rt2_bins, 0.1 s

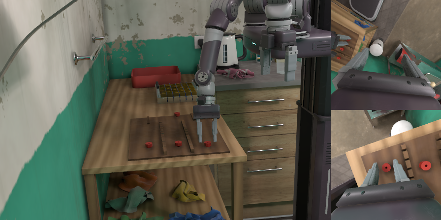R 357 208 38, 4 39 -92, 99 -12 -1, 42. L 186 434 317, -1 0 -100, -35 94 0, 94. Base. Camera 560 1507 571, -4 -95 -30, -100 6 -6

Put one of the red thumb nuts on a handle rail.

0 129 128 126 128 128 128 142 128 128 128 128 128 128 0 128 128 128
